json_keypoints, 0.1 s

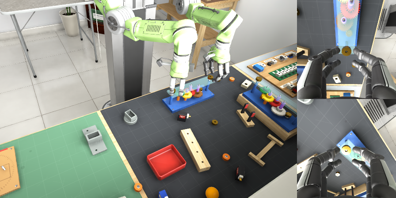R 436 -55 101, 3 4 -100, -75 66 0, 31, tips 18 -23 146, 18 23 146, -18 22 146, -18 -22 146. L 425 159 100, 0 4 -100, -100 0 0, 32, tips 18 24 147, 18 -24 146, -18 -23 146, -18 23 146. Base. Camera 952 -526 688, -61 39 -69, 50 87 6
{"right": {"points": [432.4, -59.6, 221.2, 455.0, -72.0, 101.3, 417.2, -38.5, 101.3], "thumb": [18.0, -23.3, 146.3], "index": [18.4, 23.2, 146.3], "middle": [-18.4, 21.9, 145.9], "ring": [-18.4, -21.8, 145.5]}, "left": {"points": [425.6, 154.6, 220.1, 399.5, 159.2, 100.3, 451.3, 159.0, 100.2], "thumb": [18.2, 23.8, 146.6], "index": [18.4, -24.0, 146.1], "middle": [-18.4, -23.4, 146.5], "ring": [-18.4, 23.2, 146.3]}, "base": [0.0, 0.0, 0.000]}

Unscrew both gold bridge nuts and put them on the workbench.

{"right": {"points": [433.6, -64.3, 221.1, 448.5, -86.7, 101.4, 431.3, -38.0, 101.2], "thumb": [18.0, -23.3, 146.7], "index": [18.4, 24.1, 146.3], "middle": [-18.4, 22.5, 146.0], "ring": [-18.4, -23.0, 146.3]}, "left": {"points": [431.2, 152.9, 220.8, 410.9, 169.9, 100.9, 456.3, 144.5, 100.9], "thumb": [18.2, 23.6, 146.4], "index": [18.4, -24.2, 146.1], "middle": [-18.4, -23.5, 146.5], "ring": [-18.4, 23.3, 146.4]}, "base": [-0.2, 0.1, 0.000]}
